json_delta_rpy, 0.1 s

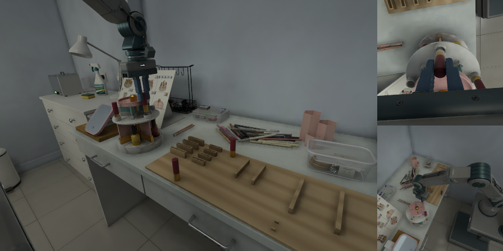R 580 159 210, 0 0 -100, -99 11 0, 16. Base. Camera 177 -368 349, 72 59 -37, 61 -79 -7

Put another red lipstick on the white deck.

{"arm": {"position": {"x": 0.1, "y": 0.2, "z": -3.5}, "grip": 0.00}}
